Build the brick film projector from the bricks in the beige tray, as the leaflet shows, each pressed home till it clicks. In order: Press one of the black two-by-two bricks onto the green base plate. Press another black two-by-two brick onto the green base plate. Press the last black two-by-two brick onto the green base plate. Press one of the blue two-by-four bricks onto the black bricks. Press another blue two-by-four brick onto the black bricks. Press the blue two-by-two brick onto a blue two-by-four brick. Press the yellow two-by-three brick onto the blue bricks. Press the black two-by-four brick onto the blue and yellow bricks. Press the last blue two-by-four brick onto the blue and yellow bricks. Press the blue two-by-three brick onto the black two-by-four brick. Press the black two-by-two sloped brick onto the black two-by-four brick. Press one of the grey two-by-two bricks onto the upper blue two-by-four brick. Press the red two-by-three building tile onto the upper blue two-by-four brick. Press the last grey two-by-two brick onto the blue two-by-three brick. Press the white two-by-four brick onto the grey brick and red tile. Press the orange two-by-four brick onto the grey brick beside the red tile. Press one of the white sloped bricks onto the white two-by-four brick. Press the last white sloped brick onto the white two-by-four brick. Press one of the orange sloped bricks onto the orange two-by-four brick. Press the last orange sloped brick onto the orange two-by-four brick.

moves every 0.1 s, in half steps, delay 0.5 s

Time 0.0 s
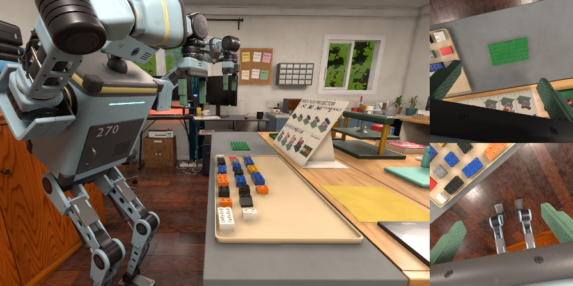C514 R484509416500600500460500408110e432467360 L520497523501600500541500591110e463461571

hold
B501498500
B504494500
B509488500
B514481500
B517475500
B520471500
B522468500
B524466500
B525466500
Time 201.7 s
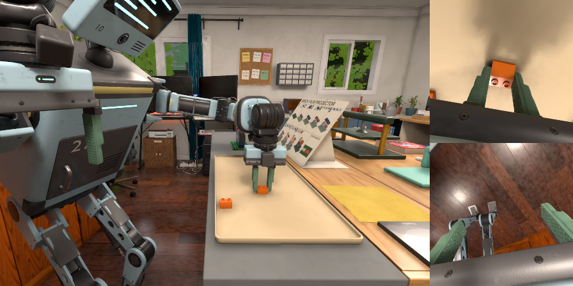C514 R450526308500600500460500409110e385489270 L537570388500600500600500501030e514519462

L501460585
L500468602
L499470604
L500472602
L500472602e475484593
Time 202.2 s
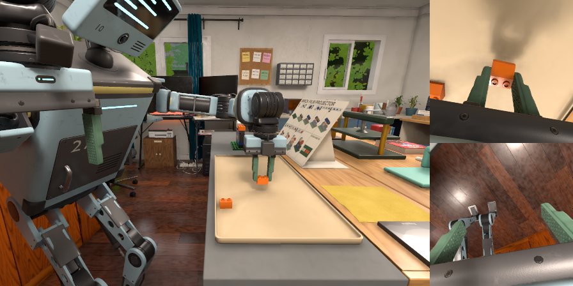C514 R450526308500600501460501409110e385489270 L537559391500600500600500501030e515513467

L501472605e470482589
L499470604e466486585
L500472602e461488581
L500472602
L500472602
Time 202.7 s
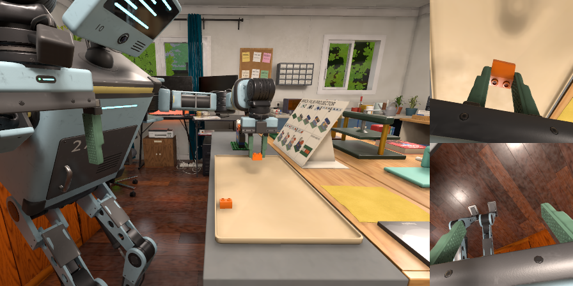C514 R450526308500600501460501409110e385489270 L537550422501600499600499501030e511511493

L500472602
L502472604
L500472602
L500472602
L502474604
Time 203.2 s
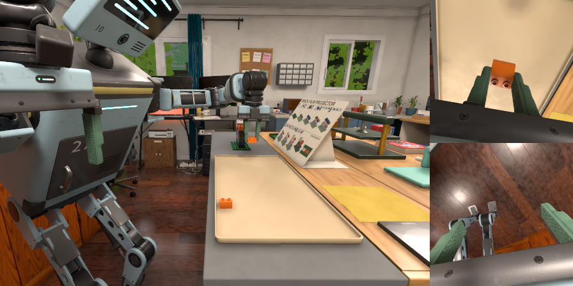C514 R450526308500600500460501409110e385489270 L537542450500600500600500501030e500507515

L502478604
L501482605
L501490605
L500496607
L500500602
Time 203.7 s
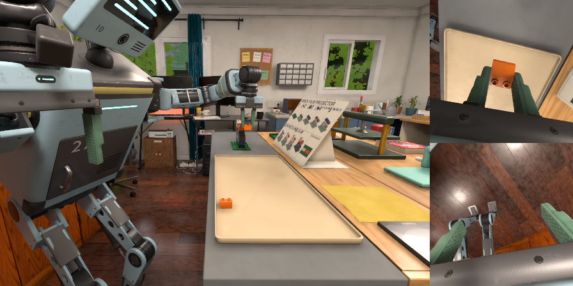C514 R450526308500600501460501409110e385489270 L537535476500600500600500501030e486506530

L501502595
L502506581
L500508561
L499508540
L501508524
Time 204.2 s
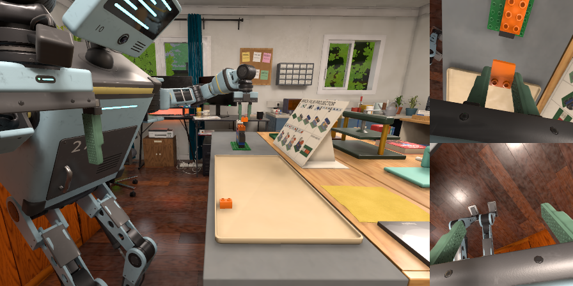C514 R450526308500600500460501409110e385489270 L537532507500600500600500501030e473505539

L501504511
hold
L500500500498500499500
hold
hold
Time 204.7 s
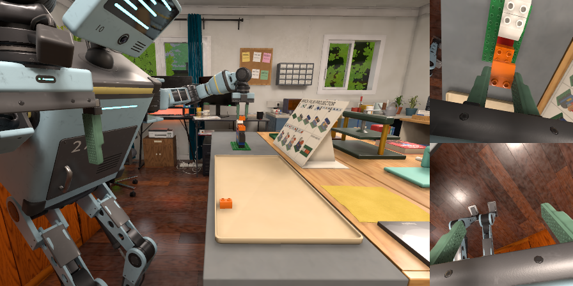C514 R450526308500600500460501409110e385489270 L537534522500600500600500501030e467505542

L499510502
L498520503
L498522503
L499518502
L500514500
